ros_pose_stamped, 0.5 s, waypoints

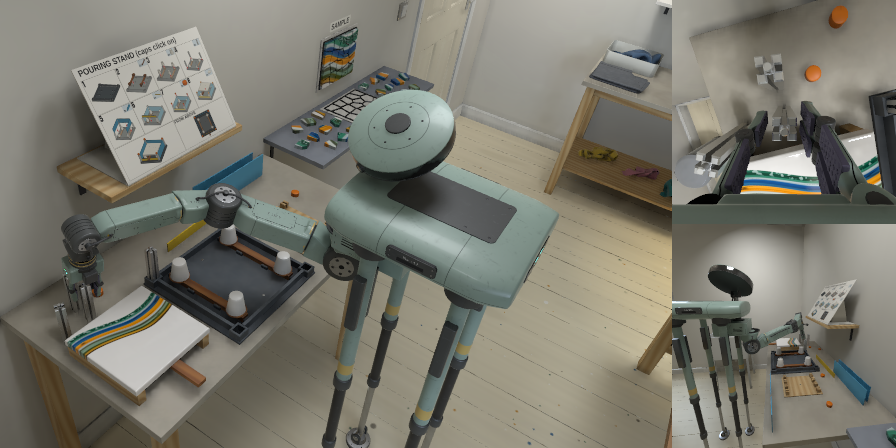R 735 464 927, 25 -7 -97, -26 -97 0, 42. Base. Camera -294 1096 2085, 36 -70 -62, -84 -53 11
pose: {position: {x: 0.7350, y: 0.4637, z: 0.9273}, orientation: {x: 0.983, y: -0.129, z: 0.128, w: 0.017}}
gripper: {position: 0.0415}
base: {forward: 0.0000, left: 0.0000, turn_left: 0.000}

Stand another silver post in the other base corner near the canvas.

pose: {position: {x: 0.7353, y: 0.4632, z: 0.9274}, orientation: {x: 0.984, y: -0.125, z: 0.128, w: 0.016}}
gripper: {position: 0.0145}
base: {forward: 0.0000, left: -0.0001, turn_left: 0.000}
